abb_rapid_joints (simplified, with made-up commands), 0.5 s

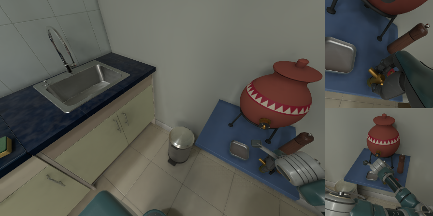R joints 39 51 -51 115 28 -84 65, 529 -203 45, -2 -2 -100, 97 -26 -1, 13, tips 15 30 124, 24 58 126, 5 58 125, -10 43 56, -22 42 51. Torso joints 594. Base. Camera 120 42 597, 58 40 -71, 57 -82 0
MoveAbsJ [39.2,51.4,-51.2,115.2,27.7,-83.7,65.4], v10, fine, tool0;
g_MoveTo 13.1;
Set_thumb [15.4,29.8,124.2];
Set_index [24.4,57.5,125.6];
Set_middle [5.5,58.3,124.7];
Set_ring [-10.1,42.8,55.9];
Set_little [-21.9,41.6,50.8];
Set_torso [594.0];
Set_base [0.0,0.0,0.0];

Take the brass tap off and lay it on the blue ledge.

MoveAbsJ [37.7,52.6,-50.3,115.5,27.8,-80.9,66.3], v20, fine, tool0;
g_MoveTo 0.0;
Set_thumb [17.0,48.8,118.2];
Set_index [22.7,50.5,123.2];
Set_middle [5.5,48.5,120.1];
Set_ring [-10.2,43.0,55.6];
Set_little [-21.4,41.3,51.0];
